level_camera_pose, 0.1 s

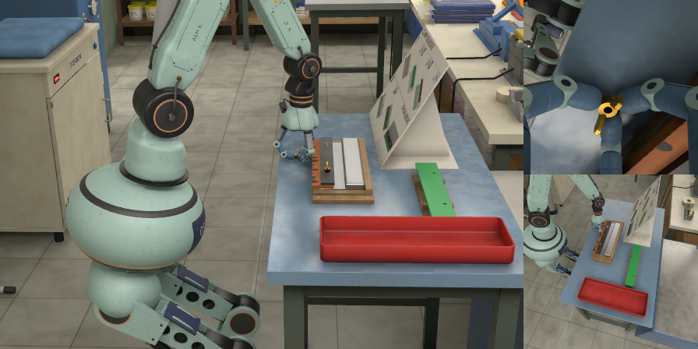R 76 760 1879, -5 100 1, 100 5 -5, 14, tips 0 -17 132, 11 8 131, -12 7 131. Base. Camera 758, -1 39 92, 100 2 0
R519690720495600501600505495014t500500500i500500500m500500500 B500500500

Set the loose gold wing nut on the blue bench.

R519690720495600501600505495053t500479506i525513508m475514508
